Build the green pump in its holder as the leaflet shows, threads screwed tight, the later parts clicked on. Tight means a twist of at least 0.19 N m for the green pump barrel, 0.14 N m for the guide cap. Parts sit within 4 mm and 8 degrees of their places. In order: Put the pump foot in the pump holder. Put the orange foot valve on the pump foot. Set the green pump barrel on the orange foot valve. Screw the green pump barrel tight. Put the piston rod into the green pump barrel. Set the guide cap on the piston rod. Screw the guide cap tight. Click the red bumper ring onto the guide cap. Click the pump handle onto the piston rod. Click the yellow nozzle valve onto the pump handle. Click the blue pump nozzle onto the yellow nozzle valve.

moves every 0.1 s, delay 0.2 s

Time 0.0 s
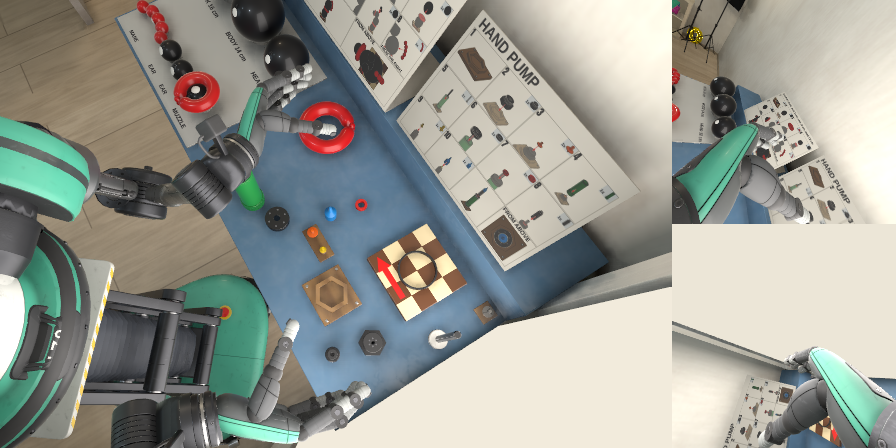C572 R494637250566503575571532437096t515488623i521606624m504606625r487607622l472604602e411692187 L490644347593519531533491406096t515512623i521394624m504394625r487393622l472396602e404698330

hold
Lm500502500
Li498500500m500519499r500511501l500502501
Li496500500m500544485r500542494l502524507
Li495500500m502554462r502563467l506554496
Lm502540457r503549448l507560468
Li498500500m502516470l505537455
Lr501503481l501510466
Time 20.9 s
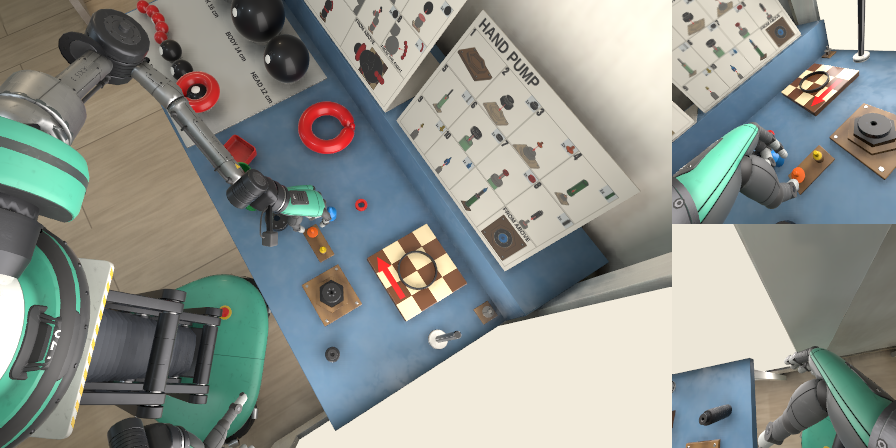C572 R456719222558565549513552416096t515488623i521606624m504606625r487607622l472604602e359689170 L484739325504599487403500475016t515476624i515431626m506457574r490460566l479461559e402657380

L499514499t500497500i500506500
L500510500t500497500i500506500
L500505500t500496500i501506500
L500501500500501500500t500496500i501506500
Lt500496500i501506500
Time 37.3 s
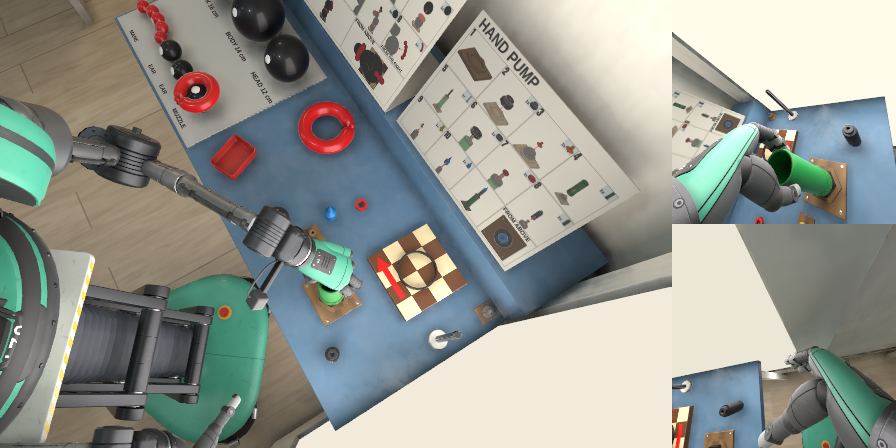C572 R456704222558565549513552416096t515488623i521606624m504606625r487607622l472604602e341675217 L495709288502600502409501542044t515484624i523426625m506424625r490457556l478459551e404680341

L499502501499556501500
L499502501499556501500
L499501502499557501500
L500501502499555501500
L500501501500547501500t500483498i499506499
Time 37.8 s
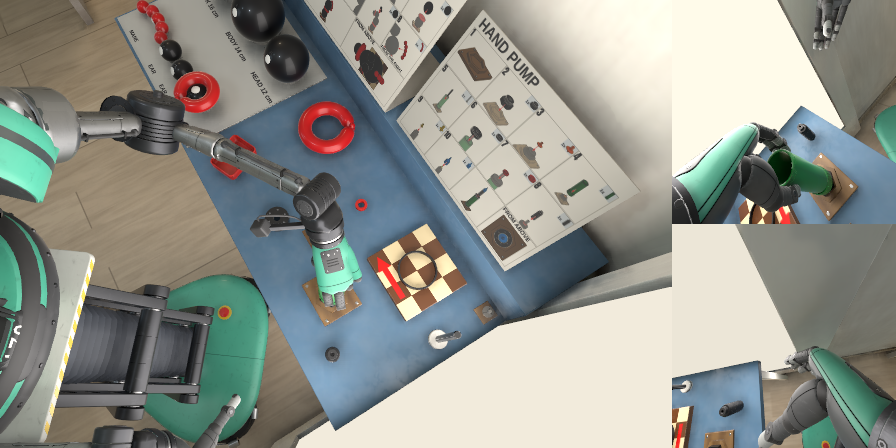C572 R456704222558565549513552415096t515488623i521606624m504606625r487607622l472604602e341675217 L495709288503600501494499600044t515485624i524426625m507424625r490457556l478459551e423667350

L500501501500536500500
L500501501500521500500
hold
L500501500
hold
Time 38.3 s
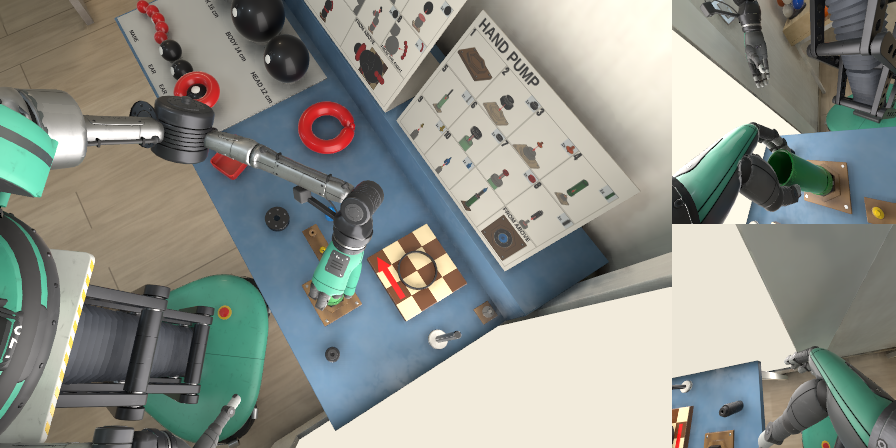C572 R456705222558565549513552415096t515488623i521606624m504606625r487607622l472604602e341675217 L495709289503600499544500590044t515485625i524426625m507425625r490457556l478459551e434662344

Lt500487498i499505499m500507498
L500501500500501500500t500496500i500502500m500502500
L500500500500500500500t500501500i500499500m500499500
L500500500500489500500t500501500i500499500m500499500
L500500500500475501500t500501500i500498500m500498500
L500500500500461500500t500502500i500497500m500498500
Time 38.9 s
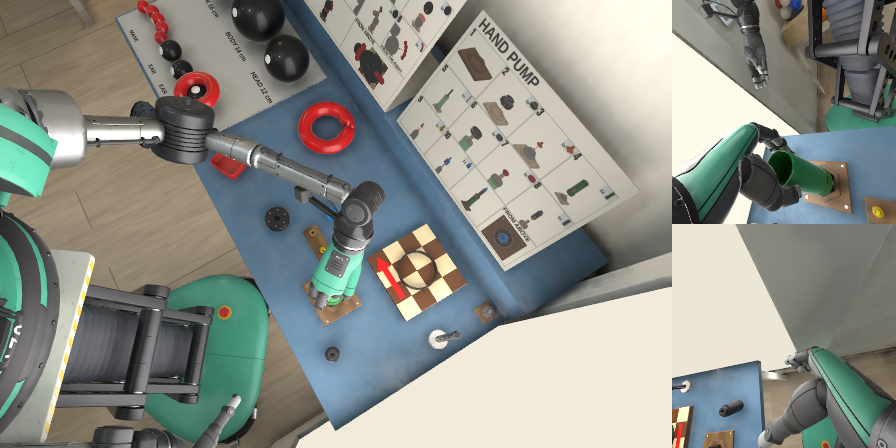C572 R456705222558565549513552415096t515488623i521606624m504606625r487607622l472604602e341675217 L495709289502600499544500590047t516487625i524425625m507423625r490457556l478459551e433663345

L500500500500452500500t500504500i500493500m500495500r500501501l500501501e463515518
L500500500500448500500t500503500r501503503
L500499500499447500500t500501500r500502506l501502505
L500499499499447499500t500499500i500499500l501501504e465514502
L500499499500446499500r500500503
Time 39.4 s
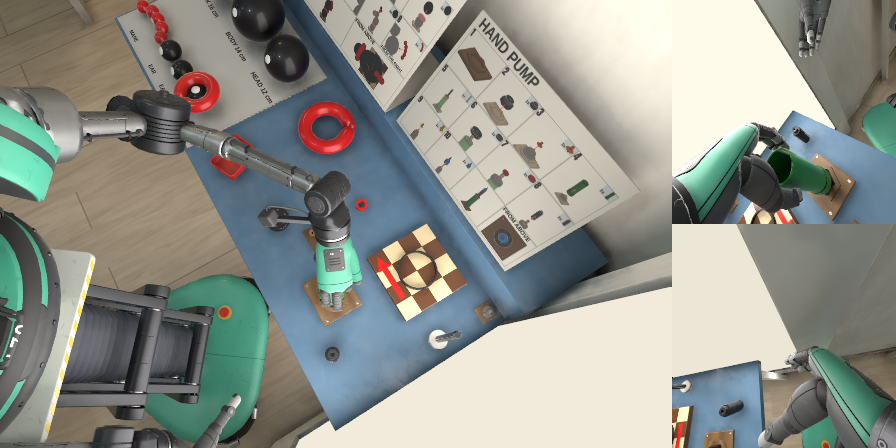C572 R456705222558565549513552415096t515488623i521606624m504606625r487607622l472604602e341675217 L495709289501600501469499595057t515490625i524418625m507418625r490460558l478460552e416669353

L501499499500446500500t500499500r500500502l500499503
L501499499500446499500r500500502e477525465
L501500500500447499500r500500502l500500502
L501500500501447500500r500500502l500500501
L501499499501446500500r500500502e499514449
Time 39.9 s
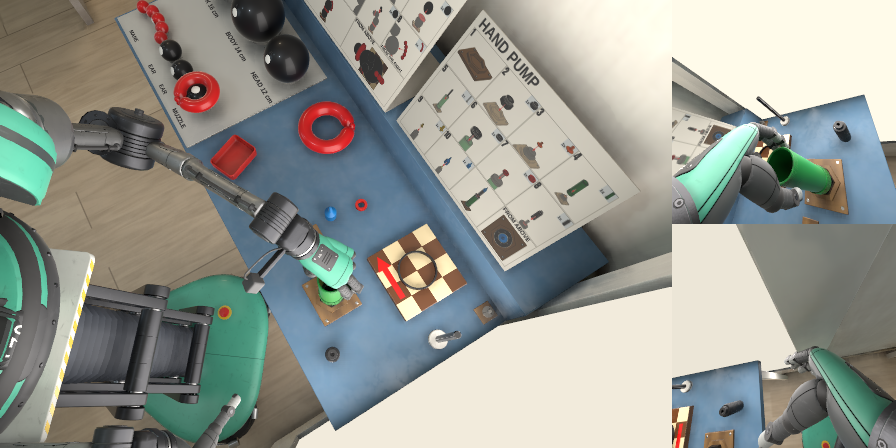C572 R456704222558565549513552415096t515488623i521606624m504606625r487607622l472604602e341675217 L495709289501600500408501540056t515489625i524418625m507418625r490460563l478460557e405677345

L500499499501446500500l501500501e513506459
L500499499501447500500e528498475
L501500500501447500500l500501501e534495473
L501499501501446500500l500501501
L501499500501448500500
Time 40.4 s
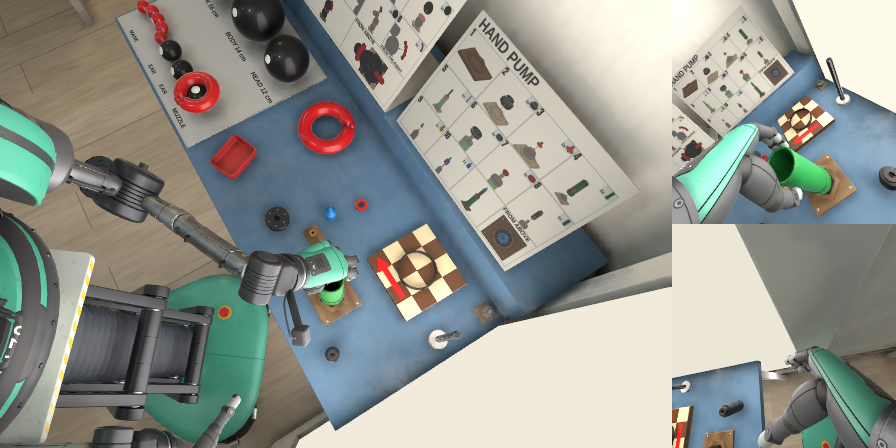C572 R456705222558565549513552415096t515488623i521606624m504606625r487607622l472604602e341675217 L495709289501600499419500441056t515489625i524418625m507418625r490460566l479460559e410683322

L500498498501456501500
L500498498500467501500e509491455
L499499499500481501500
hold
hold
